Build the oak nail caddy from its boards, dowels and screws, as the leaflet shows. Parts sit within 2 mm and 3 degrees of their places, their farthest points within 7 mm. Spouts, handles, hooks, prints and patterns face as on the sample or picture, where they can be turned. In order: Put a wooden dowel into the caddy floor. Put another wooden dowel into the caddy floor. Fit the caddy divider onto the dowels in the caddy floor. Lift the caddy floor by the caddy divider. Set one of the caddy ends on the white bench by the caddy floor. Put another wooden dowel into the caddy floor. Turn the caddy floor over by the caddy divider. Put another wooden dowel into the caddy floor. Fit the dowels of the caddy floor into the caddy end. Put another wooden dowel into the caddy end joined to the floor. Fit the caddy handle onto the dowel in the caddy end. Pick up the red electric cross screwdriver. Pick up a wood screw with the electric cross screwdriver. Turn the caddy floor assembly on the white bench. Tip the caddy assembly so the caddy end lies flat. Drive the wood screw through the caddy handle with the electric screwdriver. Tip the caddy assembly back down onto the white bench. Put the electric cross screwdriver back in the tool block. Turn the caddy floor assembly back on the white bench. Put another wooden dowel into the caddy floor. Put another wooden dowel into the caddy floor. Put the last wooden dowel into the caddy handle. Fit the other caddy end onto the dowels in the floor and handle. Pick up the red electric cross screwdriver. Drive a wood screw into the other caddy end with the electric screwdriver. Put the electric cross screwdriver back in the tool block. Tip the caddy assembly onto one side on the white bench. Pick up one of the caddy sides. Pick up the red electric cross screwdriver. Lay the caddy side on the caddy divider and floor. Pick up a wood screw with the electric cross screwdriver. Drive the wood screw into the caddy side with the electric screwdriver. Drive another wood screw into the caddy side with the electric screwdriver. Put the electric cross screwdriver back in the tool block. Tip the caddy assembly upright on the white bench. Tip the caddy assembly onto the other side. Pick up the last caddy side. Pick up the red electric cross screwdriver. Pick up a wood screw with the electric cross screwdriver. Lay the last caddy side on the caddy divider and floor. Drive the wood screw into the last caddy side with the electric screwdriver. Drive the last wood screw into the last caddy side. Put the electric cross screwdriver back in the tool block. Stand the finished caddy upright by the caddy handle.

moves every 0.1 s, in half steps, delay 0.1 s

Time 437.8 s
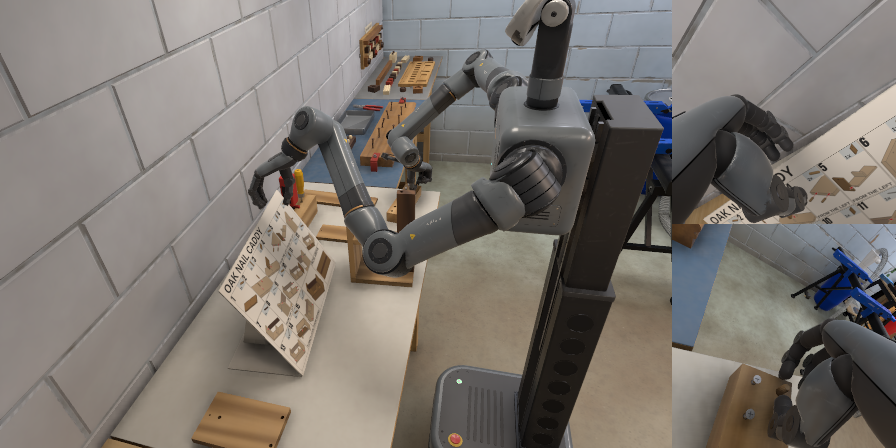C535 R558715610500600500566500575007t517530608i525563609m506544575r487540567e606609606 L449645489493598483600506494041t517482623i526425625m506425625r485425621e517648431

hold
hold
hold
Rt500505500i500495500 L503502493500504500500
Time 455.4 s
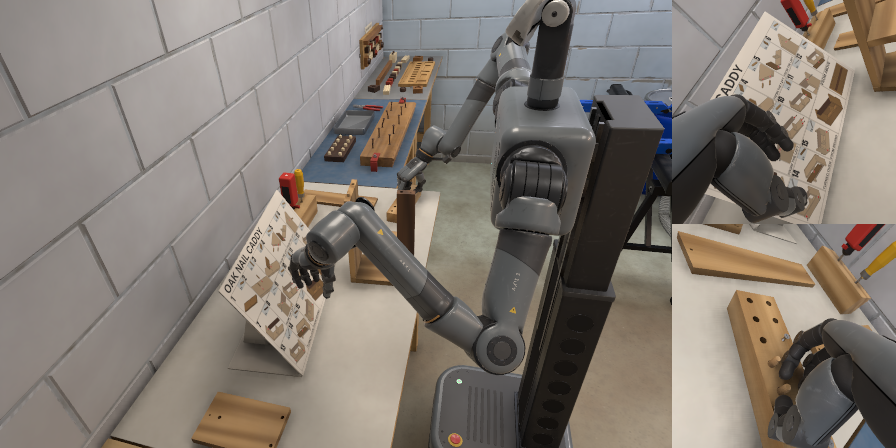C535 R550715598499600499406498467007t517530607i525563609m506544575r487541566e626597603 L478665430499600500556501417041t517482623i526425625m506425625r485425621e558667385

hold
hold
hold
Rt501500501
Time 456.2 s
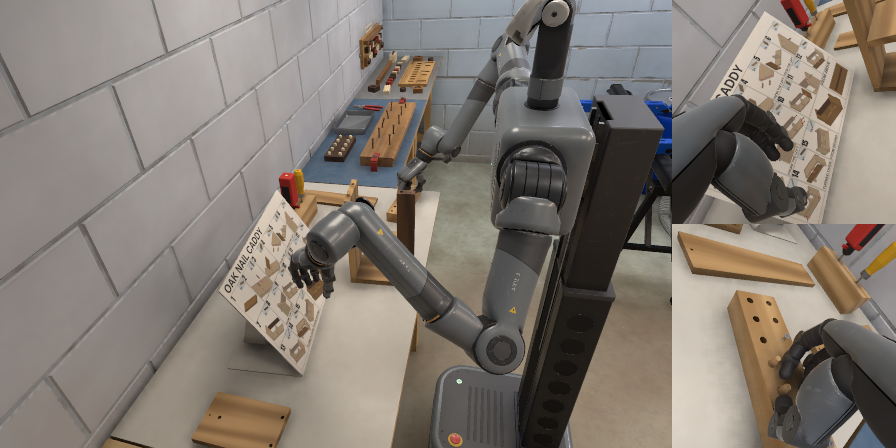C535 R550715598499600499406499467006t517530607i525562609m506544575r487541566e626597603 L478665430499600500556501417041t517482623i526425625m506425625r485425621e558667385

hold
Ri500495500
R499502503t500502500i499495500
Rt500502500
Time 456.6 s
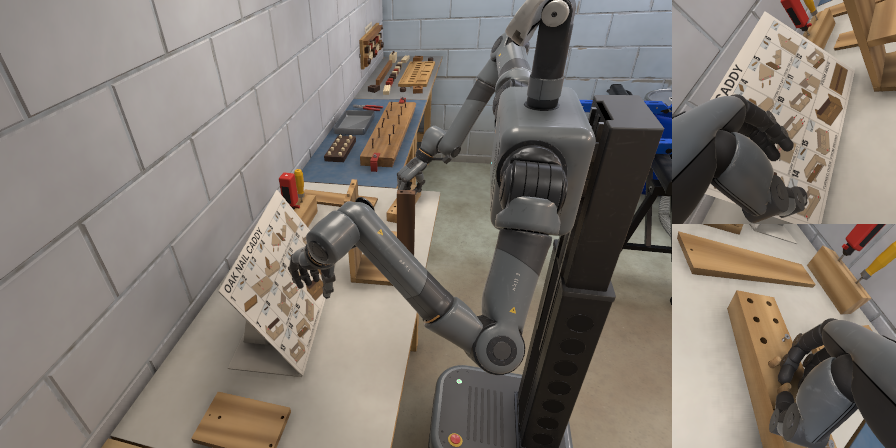C535 R550715598499600499406498467000t517534607i525556609m506544575r487541566e626597603 L478665430499600500556501417041t517482623i526425625m506425625r485425621e558667385

Rt500502500i500495500
Rt500499500i500499500
Rt501502499i500498498m500500497r500500498
Rt501503498i500498497r500500497
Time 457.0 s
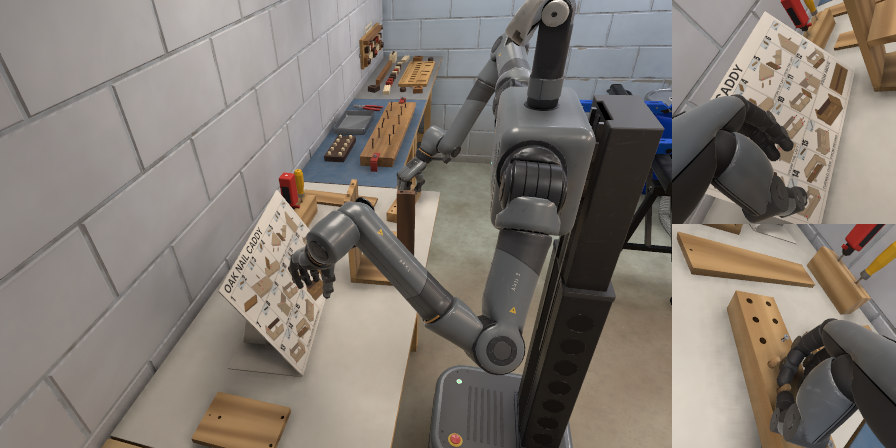C535 R550715598499600499406498467000t517534607i525554609m506544574r487541566e625597603 L478665430499600500556501417041t517482623i526425625m506425625r485425621e558667385

Rt501505498i500496498m500500497
Rm500500497r500500497
Rt500504499m500500497r500500497
R500500500m500500497
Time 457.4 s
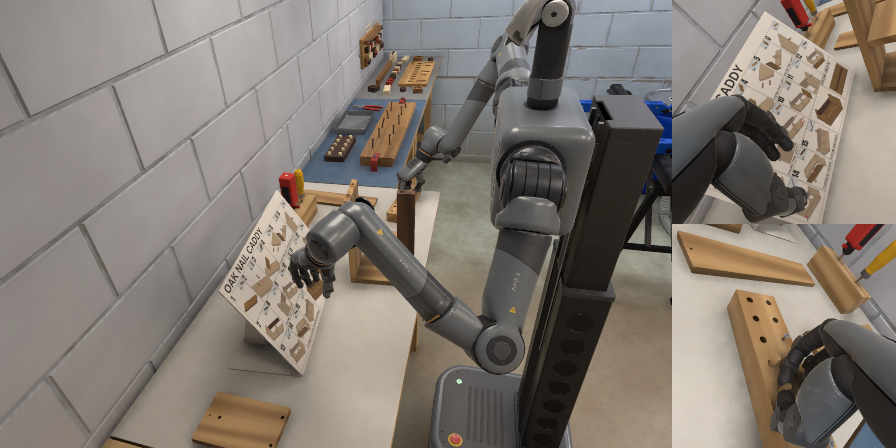C535 R550715598499600499406499467000t517535606i525554608m506544571r487541563e625597603 L478665430499600500556501417041t517482623i526425625m506425625r485425621e558667385

Rm500500497r500500497
hold
Rm500500497r500501497
hold
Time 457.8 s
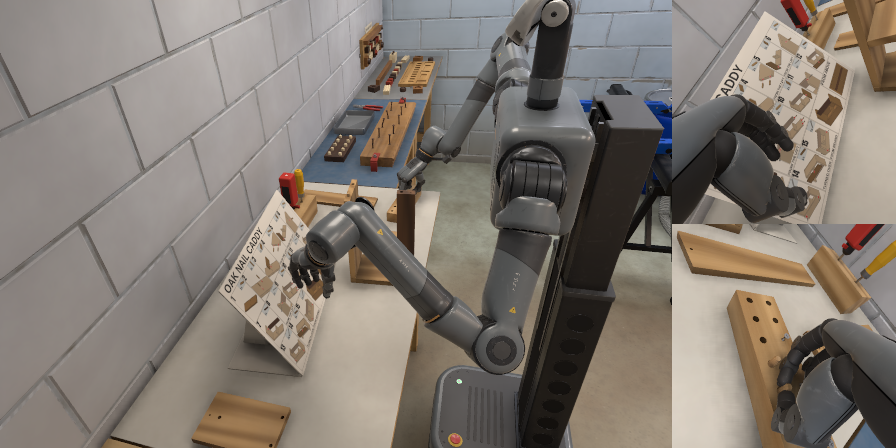C535 R550715598499600499406499467000t517535607i525554608m506544567r487541559e626597603 L477665430499600500556501417041t517482623i526425625m506425625r485425621e558667385

Rm500500497r500501498
R500500500
R500498500
R500492500m500501499r500501499
R500488500
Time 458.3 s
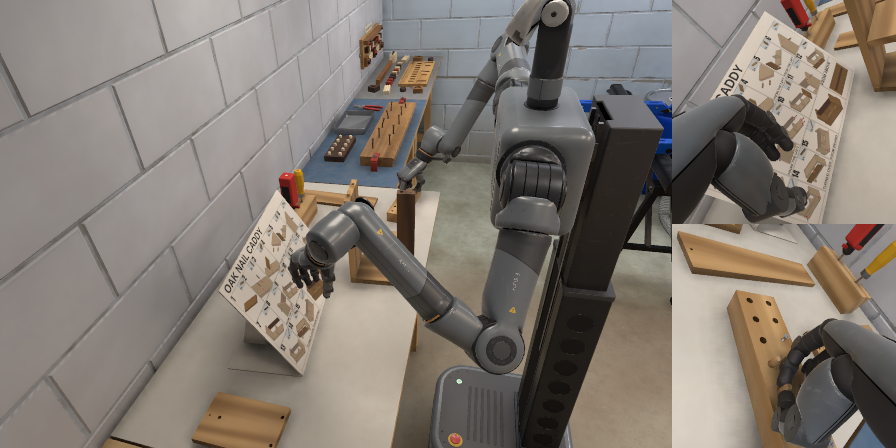C535 R550715598499600499405499467000t517535607i525554608m506544564r487542557e626596603 L477665430499600500556501417041t517482623i526425625m506425625r485425621e558667385

R500482500
R500474500
R498466497
R494460492500496500500
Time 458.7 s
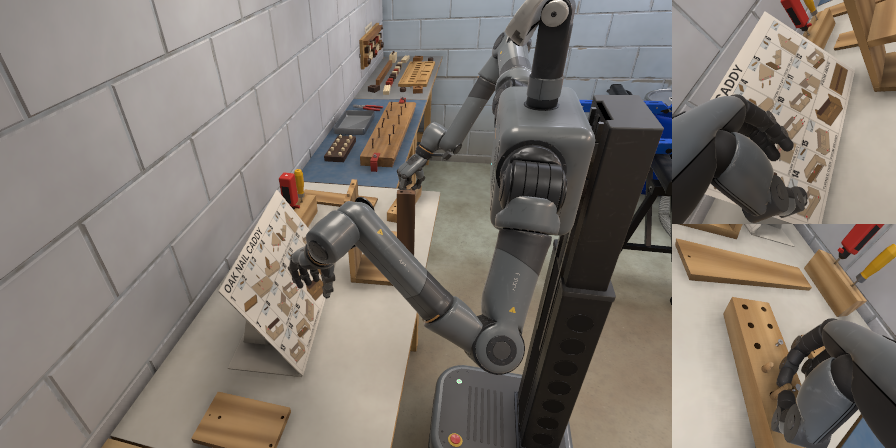C535 R550710598499600499405499467000t516535607i525554608m506545564r486543556e627592601 L477665430499600500556501417041t517482623i526425625m506425625r485425621e558667385

R484454477500490500500
R477448462500484500500
R467444445498478501500
R460444433497472499500
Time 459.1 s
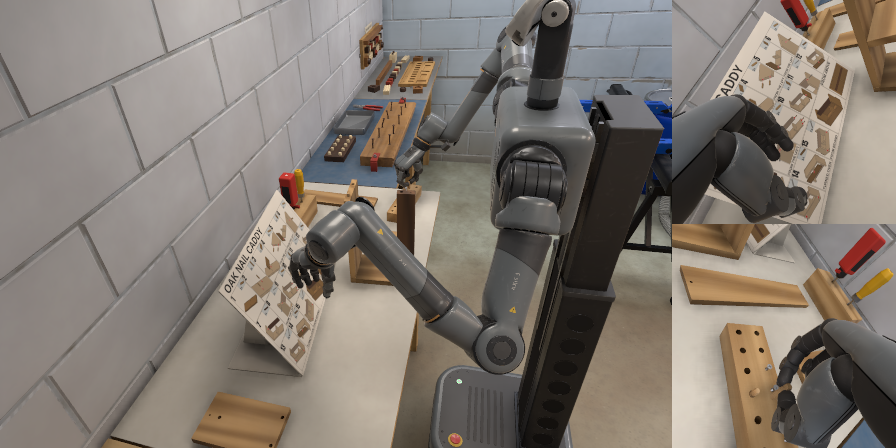C535 R546700593499600500408499461000t516535607i525554608m506545564r486543556e628589600 L478665430499600500556501417041t517482623i526425625m506425625r485425621e558667385

R456442428499470498500
R455442427500470500500
R452442426498470501500
R454442428497468499500
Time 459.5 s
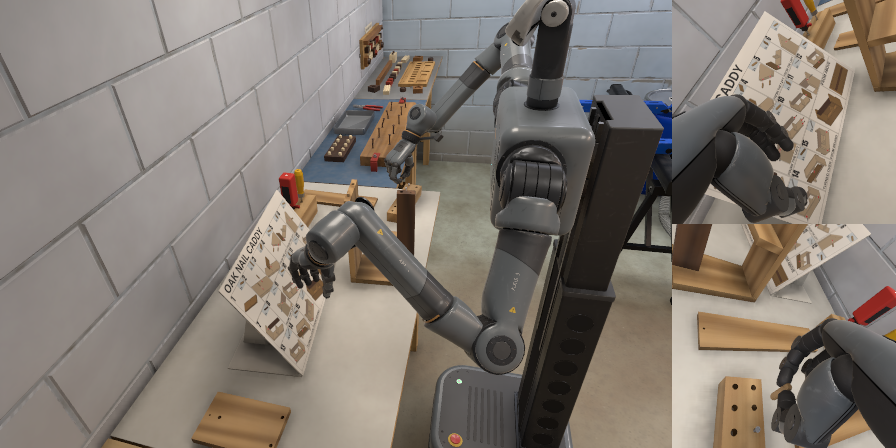C535 R537688578499600500419499442000t516535607i525554608m506545564r486543556e626589600 L477665430499600500556501417041t517482623i526425625m506425625r485425621e558667385

R454442428499468498500e465528516
R452442426500470500500
R452442426500470500500
R455442427499468498500
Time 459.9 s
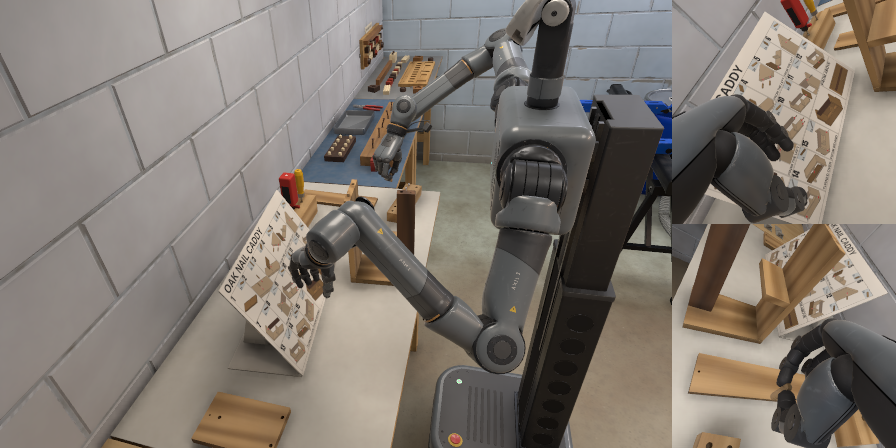C535 R526673560499600500437499423000t516535607i525554608m506545564r486543556e616597604 L478665430499600500556501417041t517482623i526425625m506425625r485425621e559667385

R454440425498468501500
R452442426498470501500
R453442428500470500500
R453440428500470500500
